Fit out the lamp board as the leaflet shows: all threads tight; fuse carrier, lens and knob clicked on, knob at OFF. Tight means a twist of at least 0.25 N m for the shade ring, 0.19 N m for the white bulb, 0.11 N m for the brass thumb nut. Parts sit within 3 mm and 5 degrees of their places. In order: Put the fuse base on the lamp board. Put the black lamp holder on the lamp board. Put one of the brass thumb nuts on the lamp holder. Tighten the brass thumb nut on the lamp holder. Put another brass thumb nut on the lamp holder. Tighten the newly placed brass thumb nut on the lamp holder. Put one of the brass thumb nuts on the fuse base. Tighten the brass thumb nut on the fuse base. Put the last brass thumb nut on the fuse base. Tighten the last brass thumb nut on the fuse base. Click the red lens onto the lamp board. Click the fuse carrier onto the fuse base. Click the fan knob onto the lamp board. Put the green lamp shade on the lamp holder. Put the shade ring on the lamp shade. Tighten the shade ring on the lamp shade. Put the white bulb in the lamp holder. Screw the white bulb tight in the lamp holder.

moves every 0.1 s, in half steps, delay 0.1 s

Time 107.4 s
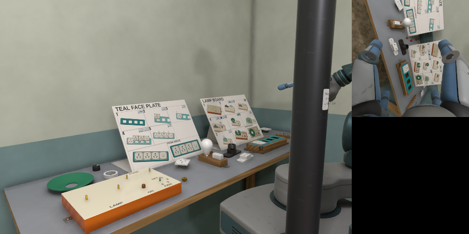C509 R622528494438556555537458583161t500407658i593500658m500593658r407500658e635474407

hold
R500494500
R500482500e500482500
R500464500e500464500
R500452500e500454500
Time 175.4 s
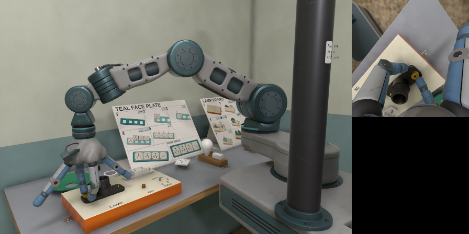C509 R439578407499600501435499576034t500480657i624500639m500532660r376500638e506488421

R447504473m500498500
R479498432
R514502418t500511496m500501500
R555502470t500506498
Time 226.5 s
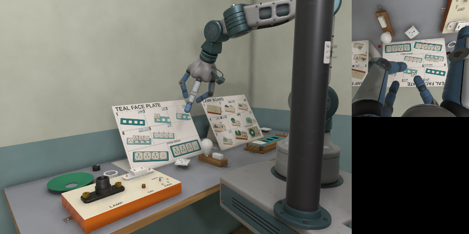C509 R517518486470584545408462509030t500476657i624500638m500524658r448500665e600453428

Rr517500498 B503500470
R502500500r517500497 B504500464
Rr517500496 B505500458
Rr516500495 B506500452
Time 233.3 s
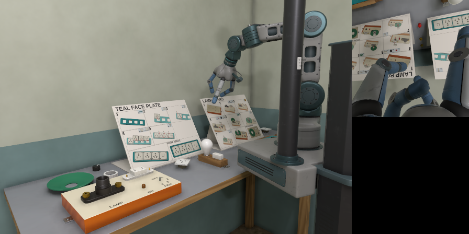C509 R550518557473584547408463514030t500476657i624500638m500524658r524500599e631453494

B509501535
B507501529
R502498500500502500500 B506501523
B504501516
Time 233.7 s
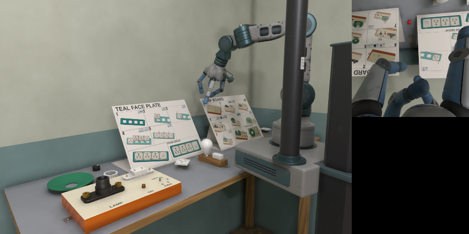C509 R537518554468584544407463505030t500476657i624500638m500524658r524500599e624453500

R502500502 B502501510
hold
hold
hold
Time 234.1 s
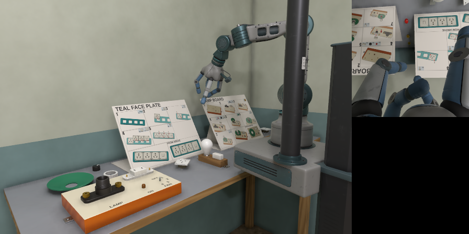C509 R535518553467584543407463503030t500476657i624500638m500524658r524500599e621453501

Ri503500497 B500500500
Ri494500505
Ri486500511
Ri486500511
Ri485500510
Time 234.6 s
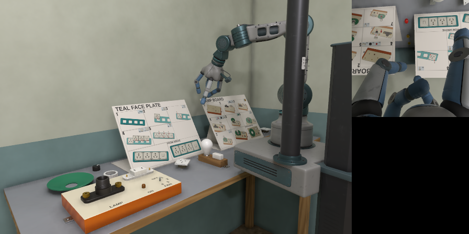C509 R535518553467584543407463503030t500476657i617500644m500524658r524500599e621453501

Ri485500509
Ri484500509
Ri484500508
Ri483500507
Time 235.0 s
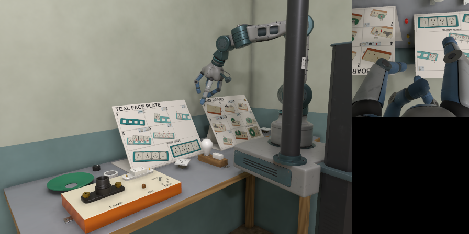C509 R535518553467584543407463503030t500476657i599500655m500524658r524500599e621453501

Ri483500506
Ri483500505
Ri483500504
Ri483500503
